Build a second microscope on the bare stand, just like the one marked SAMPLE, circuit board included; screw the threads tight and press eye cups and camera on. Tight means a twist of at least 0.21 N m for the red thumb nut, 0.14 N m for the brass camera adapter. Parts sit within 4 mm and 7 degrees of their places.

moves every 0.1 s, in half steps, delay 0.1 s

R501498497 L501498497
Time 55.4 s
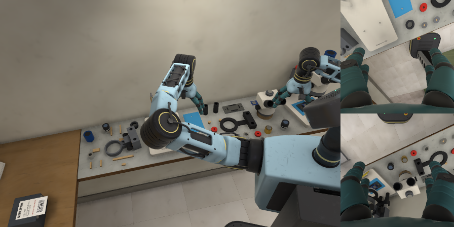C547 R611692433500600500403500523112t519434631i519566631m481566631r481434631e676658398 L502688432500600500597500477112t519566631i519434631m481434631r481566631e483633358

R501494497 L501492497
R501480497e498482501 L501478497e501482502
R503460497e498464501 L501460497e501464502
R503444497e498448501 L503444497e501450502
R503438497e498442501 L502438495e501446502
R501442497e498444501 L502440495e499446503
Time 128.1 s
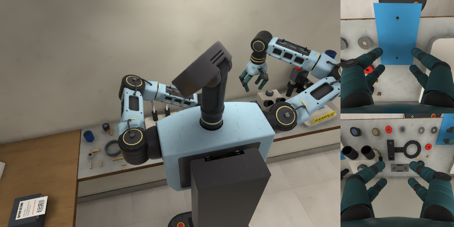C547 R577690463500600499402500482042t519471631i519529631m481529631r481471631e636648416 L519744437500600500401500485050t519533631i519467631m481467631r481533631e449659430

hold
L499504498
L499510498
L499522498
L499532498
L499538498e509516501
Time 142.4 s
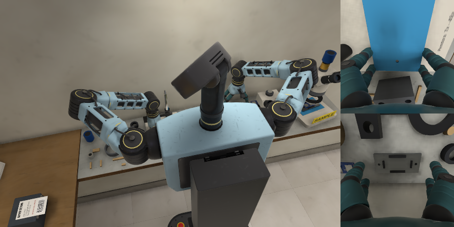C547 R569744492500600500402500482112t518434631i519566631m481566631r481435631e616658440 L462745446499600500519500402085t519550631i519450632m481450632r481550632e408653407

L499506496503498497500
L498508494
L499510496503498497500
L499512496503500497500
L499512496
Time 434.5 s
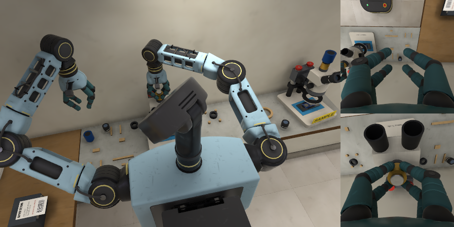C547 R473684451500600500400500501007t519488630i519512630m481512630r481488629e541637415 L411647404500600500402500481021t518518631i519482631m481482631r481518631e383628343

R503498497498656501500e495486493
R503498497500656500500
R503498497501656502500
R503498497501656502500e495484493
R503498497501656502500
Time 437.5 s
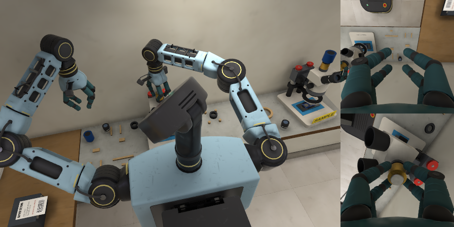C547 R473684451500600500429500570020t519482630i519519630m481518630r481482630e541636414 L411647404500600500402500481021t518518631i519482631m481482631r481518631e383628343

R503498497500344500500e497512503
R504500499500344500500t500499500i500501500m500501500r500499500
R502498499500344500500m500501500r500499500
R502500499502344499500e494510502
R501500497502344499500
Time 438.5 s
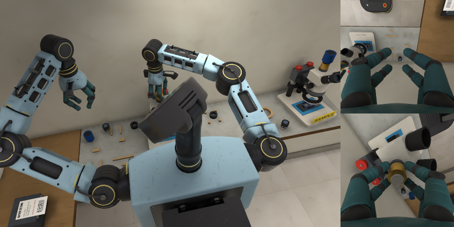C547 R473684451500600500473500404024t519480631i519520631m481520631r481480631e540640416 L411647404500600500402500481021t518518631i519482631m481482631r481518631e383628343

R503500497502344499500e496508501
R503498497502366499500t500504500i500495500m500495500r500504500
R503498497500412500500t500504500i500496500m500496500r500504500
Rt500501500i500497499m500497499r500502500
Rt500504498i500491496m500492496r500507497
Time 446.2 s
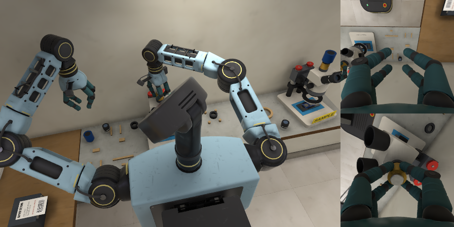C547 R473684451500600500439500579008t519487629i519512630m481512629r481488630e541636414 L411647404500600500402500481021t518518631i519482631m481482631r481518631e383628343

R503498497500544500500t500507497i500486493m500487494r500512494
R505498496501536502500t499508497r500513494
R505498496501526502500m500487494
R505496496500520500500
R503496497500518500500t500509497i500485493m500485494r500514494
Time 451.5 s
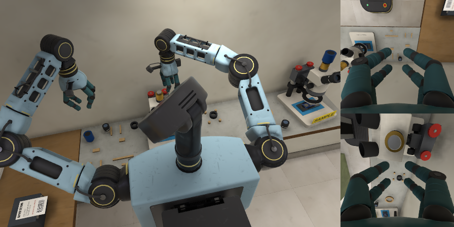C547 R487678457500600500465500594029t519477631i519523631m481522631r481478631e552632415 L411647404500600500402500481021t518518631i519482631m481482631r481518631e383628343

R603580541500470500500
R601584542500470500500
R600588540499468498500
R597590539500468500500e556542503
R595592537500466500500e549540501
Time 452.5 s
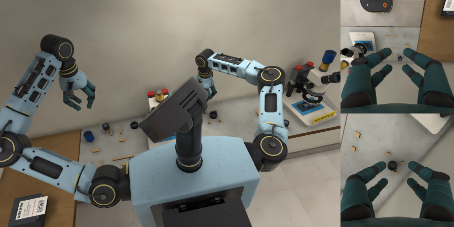C547 R524712473499600500430500572038t519473631i519527631m481527631r481473631e578650417 L411647404500600500402500481021t518518631i519482631m481482631r481518631e382628343

R563612526500476500500e501552502
R550608520502480499500
R535596513502486499500
R522576507502490499500
R511554502
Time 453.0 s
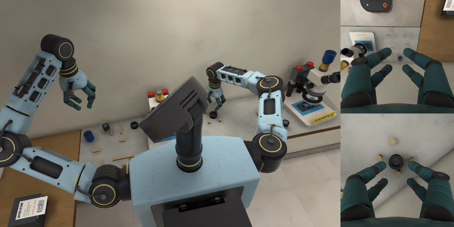C547 R538736480500600499418500558038t519473631i519527631m481527631r481473631e579660418 L411647404500600500402500481021t518518631i519482631m481482631r481518631e382628343

R504532500
R501516497
hold
hold
hold
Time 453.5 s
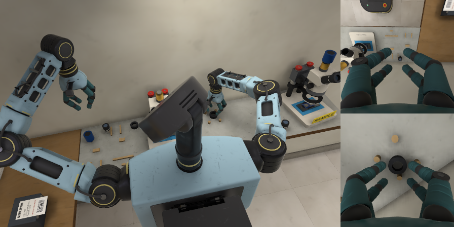C547 R540744480500600500417500556038t519473631i519527631m481527631r481473631e578664418 L411647404500600500402500481021t518518631i519482631m481482631r481518631e382628343

hold
hold
R499498498
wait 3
R499502498
R500508496
R500520496
R500530496
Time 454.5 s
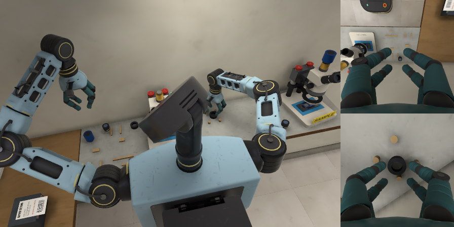C547 R539745480500600500417500556038t519473631i519527631m481527631r481473631e577664418 L411647404500600500402500481021t518518631i519482631m481482631r481518631e382628343

R501538497
R499540498
R501532497
R501524497
hold
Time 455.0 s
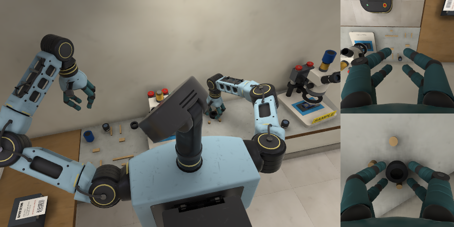C547 R539752480500600500417500556038t519473631i519527631m481527631r481473631e575668418 L411647404500600500402500481021t518518631i519482631m481482631r481518631e382628343

hold
hold
Rt500505500i500495500m500495500r500505500
hold
Rt500505500i500495500m500495500r500505500
Rt500505500i500495500m500495500r500505500
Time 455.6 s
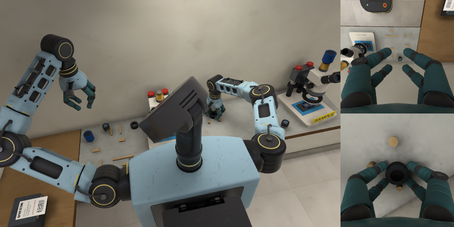C547 R539753480500600500417500556034t519475631i519525631m481525631r481475631e575669418 L411647404500600500402500481021t518518631i519482631m481482631r481518631e382628343

Rt500505500i500495500m500495500r500505500
Rt500503499i500495499m500494498r500505499
Rt500508497i500486495m500485494r500513495
Rt500514494i500478491m500476490r500521491
Rt500515494i500479491m500477490r500521491
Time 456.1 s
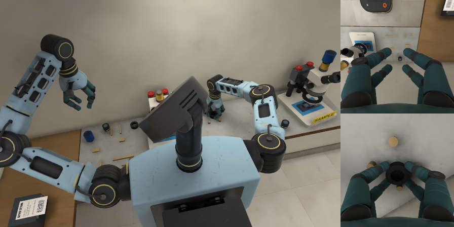C547 R539753480500600500417500556023t519480631i519519631m481520631r481481631e575669418 L411647404500600500402500481021t518518631i519482631m481482631r481518631e382628343

hold
Ri500485494r500514494
Rt499513495i500486494
hold
hold
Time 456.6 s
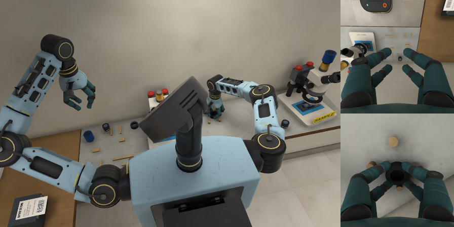C547 R539753480500600500417500556017t520481630i519515629m481519630r481486629e575669418 L411647404500600500402500481021t518518631i519482631m481482631r481518631e382628343

R501490497
R501480497
R501464497
R507454495e515474499
R524442491e530462495
R548434486
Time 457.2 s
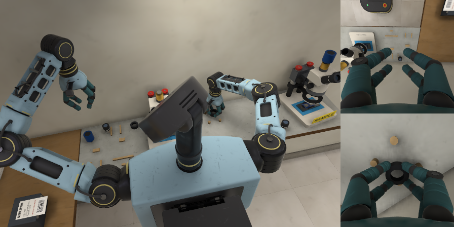C547 R539748480500600500417500556017t520482630i519515629m481519630r481486629e577667418 L411647404500600500402500481021t518518631i519482631m481482631r481518631e382628343

R579434477
R605440472
R624452467
R632460466
R636468465e583486442
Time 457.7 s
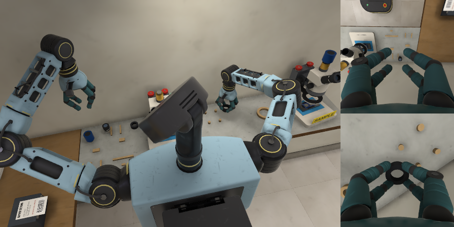C547 R554737476500600501417499556017t520482630i519515629m481519630r481486629e592659412 L411647404500600500402500481021t518518631i519482631m481482631r481518631e383628343

R638474464e576488440
R640478463e569492438
R640484463e562496437
R638486464
R638490464
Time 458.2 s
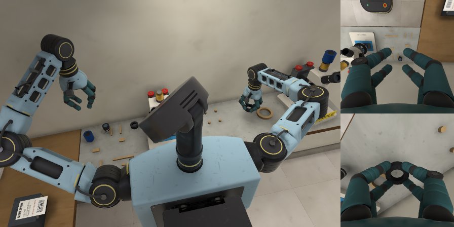C547 R585731469499600500417499556017t520482629i519515629m481518630r481486629e608657399 L412647404500600500402500481021t518518631i519482631m481482631r481518631e382628343

R638492464
R638496464
R636502465
R632510464i501485494m501479491r501514495
R616518468i501485494m501479491r501514495
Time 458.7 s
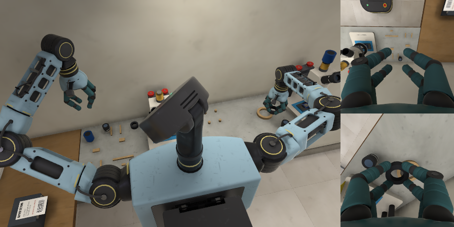C547 R610730463499600500417499556017t520482629i519515629m481518630r481485629e617658388 L412647404500600500402500481021t518518631i519482631m481482631r481518631e383628343

R595524474i501485494m501479491r501514494
R564526483i501485494m501479491r501514494
R538524488i501485494m501479491r501514494
R517516494501498497500i501485494m501479491r501514494
Ri502485494m501479491r502514494
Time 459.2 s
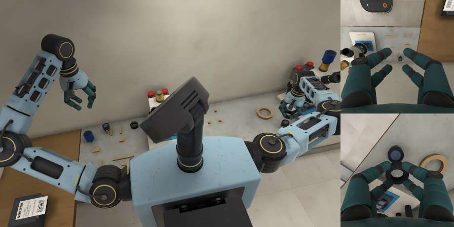C547 R629736458499600500417499556017t520482629i519515630m481518630r481485630e619660385 L412647404500600500402500481021t518518631i519482631m481482631r481518631e383628343

Ri502485493m502479491r502515494
Rt498512496i502485493m502479491r502515494
Ri502485493m502479491r502515494
Ri502484493m502479491r502515493
Ri502484493m502479491r502516493
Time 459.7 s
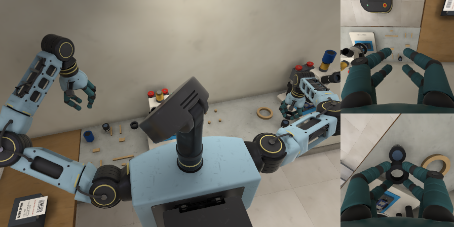C547 R629736458500600500417500555018t519482630i519516630m481518630r481484630e619661384 L412647404500600500402500481021t518518631i519482631m481482631r481518631e383628343

Ri502484493m502479491r502517493
R497498497i502483493m502479491r502517492
Ri502482492m502479491r502518492
Ri502482492m502479491r502518492
Ri502482492m502479491r502519492
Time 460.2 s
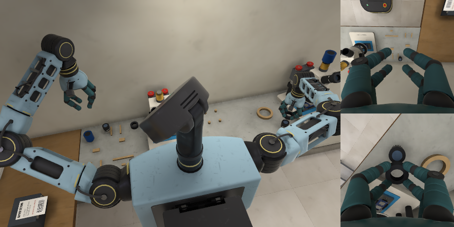C547 R629736458500600500417500555019t519482630i519517630m481518630r481482630e619661384 L412647404500600500402500481021t518518631i519482631m481482631r481518631e383628343

Ri502481492m502479491r502520491
Ri502481492m502480491r502520491
Ri502480491m502480491r502520491
R496498495i502480491m502480491r502520491
R494498489503500501500i502480491m502480491r502520491
R490500478507502502500i502480491m502480491r502520491
R486502467512502504500i502480491m502480491r502520491
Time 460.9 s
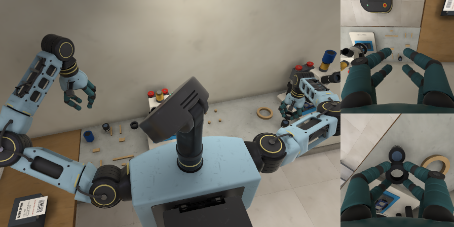C547 R629736458500600500416500555020t519482630i519518630m481518630r481481630e619661384 L412647404500600500402500481021t518518631i519482631m481482631r481518631e383628343

R483504459517502505500i502480492m502480492r502520492
R484504461519500506500i502480492m502480492r502520492
R485504471517500505500i502480492m502480492r502521492
R492504484514500503500i502480491m502480491r502521491
R495506493i502480491m502480491r502521491
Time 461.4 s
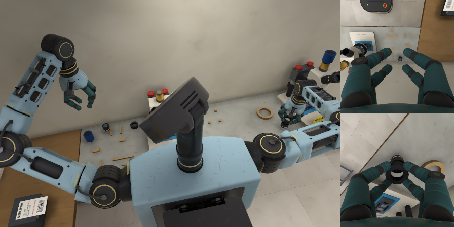C547 R626737452498599510417493555020t519482630i519518630m481518630r481481630e624661372 L412647404500600500402500481021t518518631i519482631m481482631r481518631e383628343

R499508496i502480491m502480491r502521491
R497508499i502480491m502480491r502521491
R499506498501500502500i502480491m502480491r502521491
R499504498i502480491m502480491r502521491
R498502501i502480491m502480491r502521491
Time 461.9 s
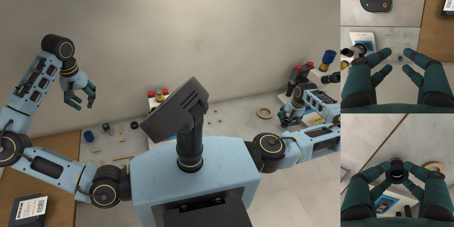C547 R625739451497599515417489555020t519482630i519518630m481518630r481481630e625661370 L412647405500600500402500481021t518518631i519482631m481482631r481518631e383628343

R497502503i502480491m502480491r502521491
R498502505i502480491m502480491r502521491
R498500505497500499500i502480491m502480491r502521491
R498500505495500498500i502480491m502480491r502521491
R497500503490500497500i502480491m502480491r502521491
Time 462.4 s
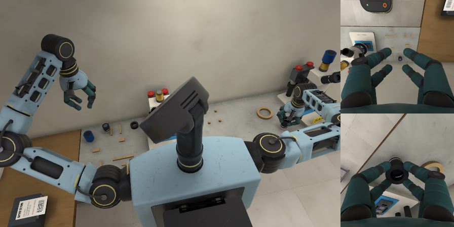C547 R625740452496599515417489555020t519482630i519518630m481518630r481481630e624661371 L412647404500600500402500481021t518518631i519482631m481482631r481518631e383628343

R497502503486500497500i502480492m502480492r502521491
R499502503482500496500i502480492m502480492r502521491
R499502503479500495500i502480492m502480492r502521491
R498502501482500496500i503480492m503480492r503521491
Ri503480492m503480492r503521491
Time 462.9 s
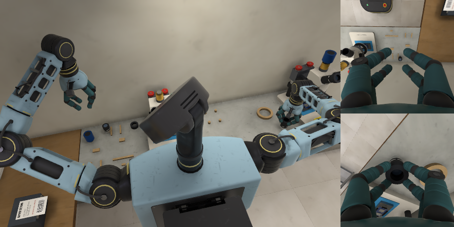C547 R625740453498600506417495556020t519482630i519518630m481518630r481481630e622661377 L412647404500600500402500481021t518518631i519482631m481482631r481518631e383628343

Ri503480492m503480492r503521491
Ri503480492m503480492r503521491
Ri503480492m503480492r503521491
Ri503480492m503480492r503521491
Ri503480492m503480492r503521491
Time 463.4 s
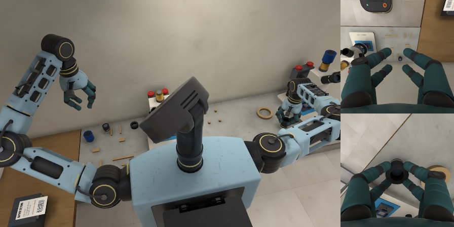C547 R625741453499600499417500556020t519482630i519518630m481518630r481481630e621661380 L412647404500600500402500481021t518518631i519482631m481482631r481518631e383628343

R499502498i503480492m503480492r503521491
R499504498i503480492m503480492r503521491
R499506498i503480492m503480492r503521491
R499506498i503480492m503480492r503521491
Ri503480492m503480492r503521491
Ri503480492m503480492r503521491
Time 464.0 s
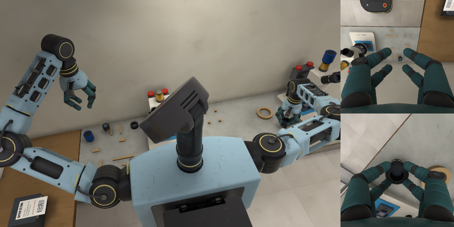C547 R625741453499600499417500556020t519482630i519518630m481518630r481481630e621661381 L412647404500600500402500481021t518518631i519482631m481482631r481518631e383628343

Ri503480492m503480492r503521491
R499502498i503480492m503480492r503521491
Ri503480492m503480492r503521491
Ri503480492m503480492r503521491
R499498498i503480492m503480492r503521491
R499490498i503480492m503480492r503521491
R499478498i503480492m503480492r503521491
R499466498i503480492m503480492r503521491
R497452497i503480492m503480492r503521491
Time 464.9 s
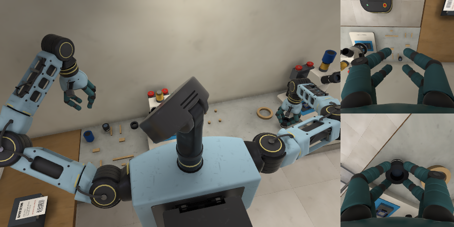C547 R625741453499600499417500556020t519482630i519518630m481518630r481481630e621661380 L412647405500600500402500481021t518518631i519482631m481482631r481518631e383628343

R490438497502500499500i503480491m503480491r503521490
R476424498504498500500i503479491m503480491r503521490
R455410500506498500500i503479491m503480492r503521491
R432402500509498501500i503479491m503480492r503521491
R412402498511496500500i503479491m503480492r503521491
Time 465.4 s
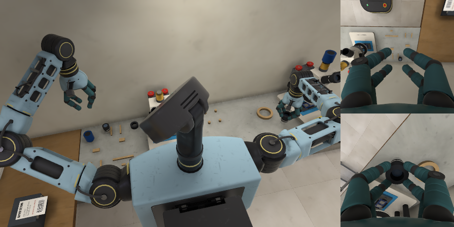C547 R623730453499600501417499556020t519482630i519518630m481518630r481481630e623660376 L412647404500600500402500481021t518518631i519482631m481482631r481518631e383628343

R398408495513496500500i503479491m503480492r503521491
R388414490515496501500i503479491m503480492r503521491
R381422489515494501500i503479491m503480492r503521491
R377428484516494503500i503479491m503480492r503521491
R374434483518494502500i503479491m503480491r503521491
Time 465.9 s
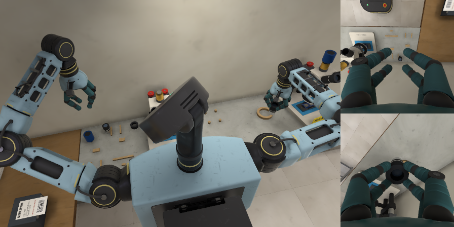C547 R605712453500600510416495553020t519482630i519518630m481518630r481481630e624659373 L412647404500600500402500481021t518518631i519482631m481482631r481518631e383628343

R373436479518494502500i503479491m503480491r503521491
R371440475520494503500i503479491m503480491r503521491
R371444473520492503500i503479491m503480492r503521491e490480525 Le501500504
R371446469520492503500i503479491m503480492r503521491
R370448467520492503500i503479491m503480492r503521491
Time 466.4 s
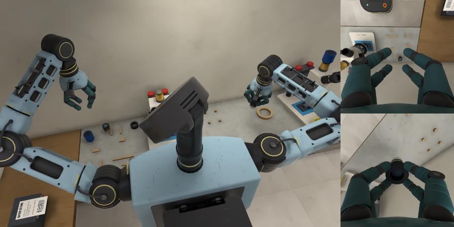C547 R580699450499597523413488549020t519482630i519518630m481518630r481481630e623657375 L412647404500600500402500481021t518518631i519482631m481482631r481518631e383628343

R371452462520492503500i503479491m503480491r503521491
R370454461520492503500i503479491m503480491r503521491
R370456459522492502500i503479491m503480491r503521491
R371458456522492502500i503479491m503480492r503521491
R371458456522492502500i503479491m503480492r503521491e447448569
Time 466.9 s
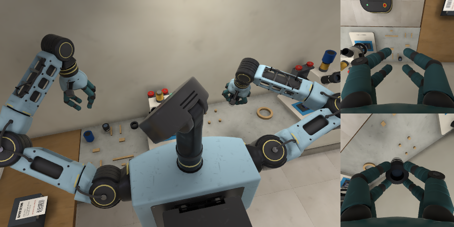C547 R551688443497592538411480541020t519482630i519518630m481518630r481481630e619650384 L412647404500600500402500481021t518518631i519482631m481482631r481518631e383628343

R372460454521492505500i503479491m503480491r503521491e434442569
R371462452520492503500i503479491m503480491r503521491e422434572
R372466447520492503500i503479491m503480491r503521491e409432570
R371468445520492503500i503479491m504480491r503521491e395432567
R370468443518492504500i503479491m504480491r503521491e383432558
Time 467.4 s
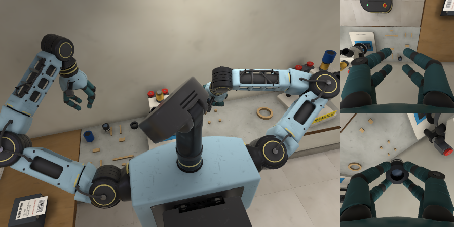C547 R528680435494586550410474534020t519482630i519518630m481518630r481481630e605638399 L412647404500600500402500481021t518518631i519482631m481482631r481518631e383628343

R370470443518492504500i504479491m504480491r503521491
R372474443517492505500i504479491m504480491r504521491
R372478443517492505500i504479491m504480491r504521491
R372482441514494503500i504479491m504480491r504521491
R373488445514494503500i504479491m504480491r504521491e350458504
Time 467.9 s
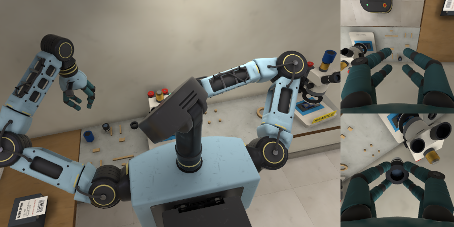C547 R500674424490578562409468525020t519482630i519518630m481518630r481481630e579626409 L411647404500600500402500481021t518518631i519482631m481482631r481518631e383628343

R375498450511494502500i504479491m504480491r504521491e357468493
R391510464510494503500t498512496i504479491m504480491r504521491
R413524483507496502500i504479491m504480491r504521491
R441530501505496502500i504479491m504480491r504521491
R464528511i504479491m504479491r504521491
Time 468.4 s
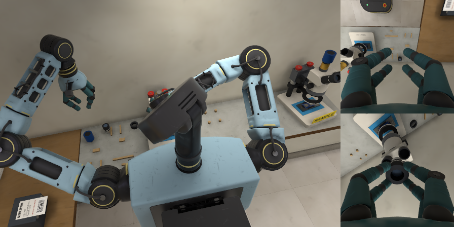C547 R476673416488573567408466520021t518482630i519518630m481518630r481481630e552620408 L411647404500600500402500481021t518518631i519482631m481482631r481518631e383628343

R483522511503498503500i504479491m504479491r504521491
R494512507i504479491m504479491r504521491
Ri504479491m504479491r504521491
Ri504479491m504479491r504521491
Ri504479491m504479491r503521491
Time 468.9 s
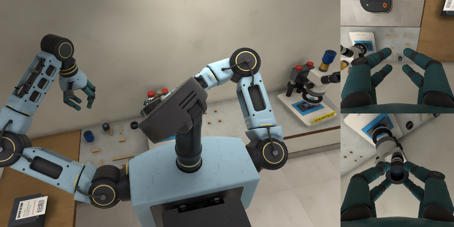C547 R471678418486571569408465519021t518481630i519518630m481519630r481481630e547622409 L411647404500600500402500481021t518518631i519482631m481482631r481518631e383628343

Ri504479491m504479491r503521491
Ri503479491m504479491r503521491
Ri503479491m503479491r503521491
R506500498i503479491m503479491r503521491
Ri503479491m503479491r503521491
R508500497i503479491m503479491r503521491
Ri503479491m503479491r503521491
